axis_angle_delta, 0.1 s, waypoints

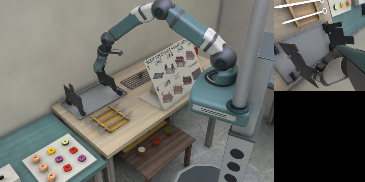R 727 5 184, 33 -58 -74, 24 81 -53, 0, tips 17 39 124, 22 53 126, 4 51 124. Base. Camera -146 1130 1042, 40 -70 -59, -88 -48 -2

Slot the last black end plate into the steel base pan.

position: -0.1 -1.4 0.6; rotation: 0.87 -0.09 -0.49 0.3; gripper: 0.0; thumb: -0.3 2.5 -1.2; index: -0.3 -2.3 -1.1; middle: 0.0 -0.4 -0.2
base: 0.0 0.0 0.0
